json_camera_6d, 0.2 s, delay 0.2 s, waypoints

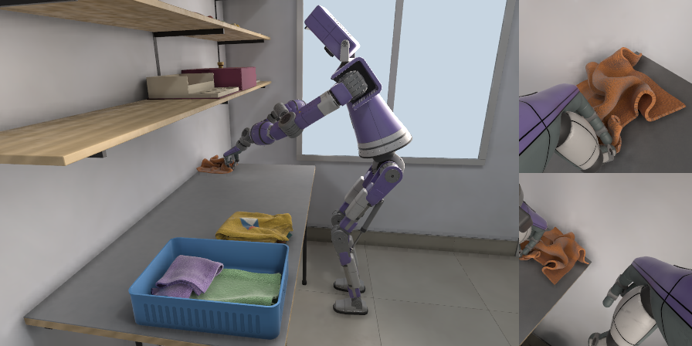R -9 -192 1977, -14 93 34, -98 -17 6, 24, tips 15 20 124, 15 74 125, 6 44 74, -10 40 66. L -155 -28 1842, -3 94 34, 97 11 -20, 0, tips 15 -39 122, 17 -55 123, 6 -43 64, -10 -42 57. Base. Camera 569, -3 -95 -32
{"right": {"position": [-0.009, -0.192, 1.977], "rotation": [-0.118, 0.322, -0.939, -0.983, -0.174, 0.064], "gripper": 0.024, "thumb": [0.015, 0.020, 0.124], "index": [0.015, 0.074, 0.125], "middle": [0.006, 0.044, 0.074], "ring": [-0.010, 0.040, 0.066]}, "left": {"position": [-0.155, -0.028, 1.842], "rotation": [0.223, -0.323, 0.920, 0.974, 0.106, -0.198], "gripper": 0.000, "thumb": [0.015, -0.039, 0.122], "index": [0.017, -0.055, 0.123], "middle": [0.006, -0.043, 0.064], "ring": [-0.010, -0.042, 0.057]}, "base": [0.000, 0.000, 0.000]}

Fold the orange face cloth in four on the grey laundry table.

{"right": {"position": [-0.009, -0.191, 1.977], "rotation": [-0.118, 0.322, -0.939, -0.983, -0.174, 0.064], "gripper": 0.024, "thumb": [0.015, 0.020, 0.124], "index": [0.015, 0.074, 0.125], "middle": [0.006, 0.044, 0.074], "ring": [-0.010, 0.040, 0.066]}, "left": {"position": [-0.156, -0.026, 1.842], "rotation": [0.223, -0.324, 0.919, 0.974, 0.109, -0.198], "gripper": 0.000, "thumb": [0.018, -0.059, 0.114], "index": [0.019, -0.037, 0.115], "middle": [0.006, -0.045, 0.062], "ring": [-0.010, -0.043, 0.056]}, "base": [0.000, 0.000, 0.000]}
